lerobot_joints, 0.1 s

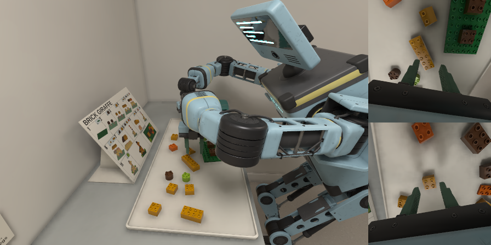R joints 137 34 -108 94 -79 80 -55, 555 -180 65, 0 0 -100, -93 -37 0, 44. L joints 134 30 -98 103 100 -85 -18, 500 111 83, -1 -2 -100, -100 -1 1, 44. Torso joints 322. Base. Camera 441 766 531, 13 -89 -44, -99 -12 -5
{"right_j1.pos": 137.3, "right_j2.pos": 34.3, "right_j3.pos": -107.7, "right_j4.pos": 93.6, "right_j5.pos": -78.6, "right_j6.pos": 80.2, "right_j7.pos": -55.3, "right_grip.pos": 40, "left_j1.pos": 134.1, "left_j2.pos": 30.3, "left_j3.pos": -98.3, "left_j4.pos": 102.7, "left_j5.pos": 99.9, "left_j6.pos": -84.9, "left_j7.pos": -18.0, "left_grip.pos": 40, "t1.pos": 322.3, "forward.pos": 0.0, "left.pos": 0.0, "turn_left.pos": 0.0}

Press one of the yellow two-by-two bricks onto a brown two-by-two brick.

{"right_j1.pos": 136.8, "right_j2.pos": 34.2, "right_j3.pos": -107.8, "right_j4.pos": 93.6, "right_j5.pos": -79.2, "right_j6.pos": 79.6, "right_j7.pos": -55.2, "right_grip.pos": 40, "left_j1.pos": 132.9, "left_j2.pos": 37.7, "left_j3.pos": -97.7, "left_j4.pos": 99.7, "left_j5.pos": 98.2, "left_j6.pos": -86.7, "left_j7.pos": -32.0, "left_grip.pos": 40, "t1.pos": 322.1, "forward.pos": -0.1, "left.pos": -0.2, "turn_left.pos": 0.0}
